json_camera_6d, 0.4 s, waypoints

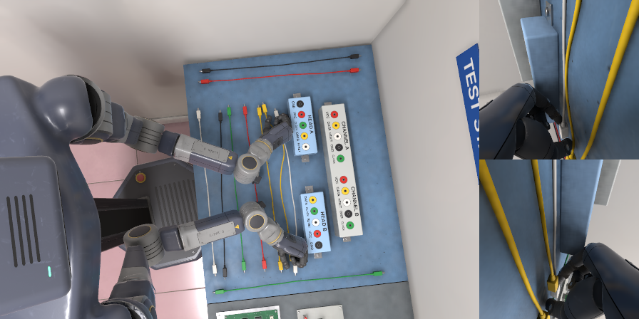R 164 320 1153, 7 87 48, 100 -9 1, 12, tips 14 28 125, 15 65 125, 6 43 74, -10 40 66, -22 39 60. L 115 -130 1201, -9 -75 66, -99 11 -1, 12, tips 15 -28 124, 15 -66 125, 6 -44 74, -10 -40 66, -22 -39 60. Base. Camera 2012, 0 -11 -99
{"right": {"position": [0.164, 0.320, 1.153], "rotation": [-0.049, -0.480, 0.876, 0.996, -0.087, 0.008], "gripper": 0.012, "thumb": [0.014, 0.028, 0.125], "index": [0.015, 0.065, 0.125], "middle": [0.006, 0.043, 0.074], "ring": [-0.010, 0.040, 0.066], "little": [-0.022, 0.039, 0.060]}, "left": {"position": [0.115, -0.130, 1.201], "rotation": [0.064, 0.658, 0.751, -0.994, 0.110, -0.012], "gripper": 0.012, "thumb": [0.015, -0.028, 0.124], "index": [0.015, -0.066, 0.125], "middle": [0.006, -0.044, 0.074], "ring": [-0.010, -0.040, 0.066], "little": [-0.022, -0.039, 0.060]}, "base": [0.000, 0.000, 0.000]}

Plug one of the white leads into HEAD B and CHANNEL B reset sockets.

{"right": {"position": [0.164, 0.320, 1.153], "rotation": [-0.045, -0.480, 0.876, 0.997, -0.081, 0.007], "gripper": 0.011, "thumb": [0.015, 0.027, 0.125], "index": [0.015, 0.066, 0.125], "middle": [0.006, 0.043, 0.074], "ring": [-0.010, 0.040, 0.066], "little": [-0.021, 0.039, 0.060]}, "left": {"position": [0.114, -0.130, 1.201], "rotation": [0.066, 0.658, 0.750, -0.993, 0.115, -0.014], "gripper": 0.011, "thumb": [0.015, -0.028, 0.125], "index": [0.015, -0.065, 0.125], "middle": [0.006, -0.043, 0.074], "ring": [-0.011, -0.040, 0.066], "little": [-0.021, -0.039, 0.060]}, "base": [0.000, 0.000, 0.000]}
